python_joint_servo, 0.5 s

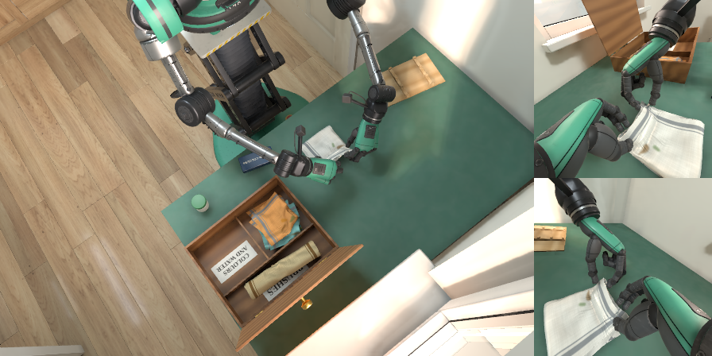R joints 40 10 -31 62 58 -62 -17, 555 -13 848, -25 31 -92, 79 62 0, 20, tips 15 29 124, 24 65 125, 6 64 125, -10 40 66, -21 39 59. L joints 44 24 -45 64 76 -56 -16, 556 73 847, -25 -31 -92, -80 60 1, 19, tips 15 -30 125, 24 -64 125, 6 -64 125, -10 -40 66, -21 -39 60. Torso joints 336. Base. Camera 960 -348 2203, -34 11 -93, 58 81 -12
right.servo_j([0.690, 0.170, -0.538, 1.074, 1.007, -1.083, -0.294])
right.gripper.move(0.020)
right.move_thumb(0.015, 0.029, 0.124)
right.move_index(0.024, 0.065, 0.125)
right.move_middle(0.006, 0.064, 0.125)
right.move_ring(-0.010, 0.040, 0.066)
right.move_little(-0.021, 0.039, 0.059)
left.servo_j([0.775, 0.415, -0.790, 1.109, 1.319, -0.978, -0.285])
left.gripper.move(0.019)
left.move_thumb(0.015, -0.030, 0.125)
left.move_index(0.024, -0.064, 0.125)
left.move_middle(0.006, -0.064, 0.125)
left.move_ring(-0.010, -0.040, 0.066)
left.move_little(-0.021, -0.039, 0.060)
torso.move(0.336)
base.move(0.000, 0.000, 0.000)

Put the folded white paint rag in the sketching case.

right.servo_j([0.614, 0.247, -0.576, 1.411, 0.791, -1.153, 0.062])
right.gripper.move(0.036)
right.move_thumb(0.015, 0.022, 0.124)
right.move_index(0.024, 0.072, 0.125)
right.move_middle(0.006, 0.072, 0.125)
left.servo_j([0.777, 0.524, -0.793, 1.277, 1.310, -0.973, -0.239])
left.gripper.move(0.030)
left.move_thumb(0.015, -0.024, 0.125)
left.move_index(0.024, -0.069, 0.125)
left.move_middle(0.006, -0.069, 0.125)
left.move_little(-0.021, -0.039, 0.059)
